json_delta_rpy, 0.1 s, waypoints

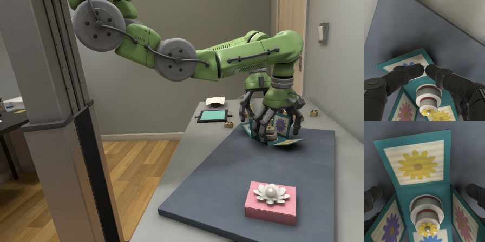R 538 -79 874, -3 13 -99, -98 -22 0, 99, tips 18 -58 147, 18 57 147, -18 58 147, -18 -58 147. L 528 25 894, -5 -25 -97, 99 -10 -3, 1, tips 18 8 147, 18 -8 147, -18 -62 147, -18 62 147. Base. Camera 229 -753 1166, 3 95 -31, 99 -7 -11

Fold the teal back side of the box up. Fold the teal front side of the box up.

{"right": {"position": {"x": 0.9, "y": 0.1, "z": -5.7}, "rotation": {"roll": 0.0, "pitch": 0.1, "yaw": 3.0}, "thumb": {"thumb_x": -0.3, "thumb_y": 0.2, "thumb_z": -0.1}, "index": {"index_x": 0.0, "index_y": 0.3, "index_z": 0.0}, "middle": {"middle_x": 0.0, "middle_y": 0.1, "middle_z": 0.0}, "ring": {"ring_x": 0.0, "ring_y": 0.7, "ring_z": -0.1}}, "left": {"position": {"x": -11.4, "y": 21.7, "z": 11.3}, "rotation": {"roll": 0.0, "pitch": 0.1, "yaw": 2.5}, "grip": 0.01, "thumb": {"thumb_x": 0.0, "thumb_y": -0.6, "thumb_z": -0.3}, "index": {"index_x": 0.0, "index_y": -0.2, "index_z": 0.3}, "middle": {"middle_x": 0.0, "middle_y": 0.4, "middle_z": 0.0}, "ring": {"ring_x": 0.0, "ring_y": 0.2, "ring_z": 0.0}}, "base": {"forward": 0.4, "left": 0.1, "turn_left": 0.0}}
